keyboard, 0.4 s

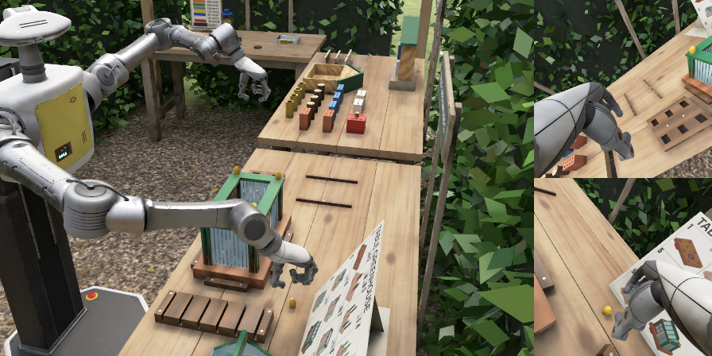R 56 851 997, -1 100 0, 98 1 18, 24, tips 15 23 122, 17 79 123, 7 47 80, -11 44 71. L -51 630 1700, -2 100 -1, -96 -2 27, 20, tips 16 -26 122, 17 -76 124, 6 -47 80, -11 -43 71. Base. Camera 926, 0 48 88, 100 1 0

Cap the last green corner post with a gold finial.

R> f44 w1 x1
